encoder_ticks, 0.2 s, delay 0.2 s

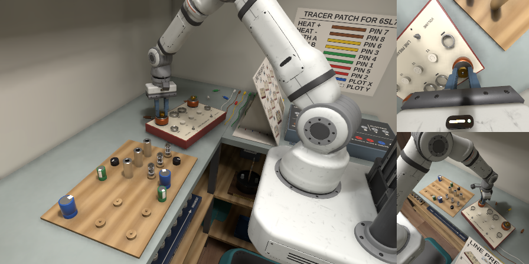R joints 20 43 94 0 44 -156, 606 -196 94, -1 0 -100, 69 72 0, 23. Torso joints 521. Base. Camera 174 556 537, 29 -80 -52, -93 -37 6
2272,2534,3114,2050,2549,275,23,521,0,0,2048

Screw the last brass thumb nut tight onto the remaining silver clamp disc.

2270,2534,3114,2047,2549,840,13,521,0,0,2048
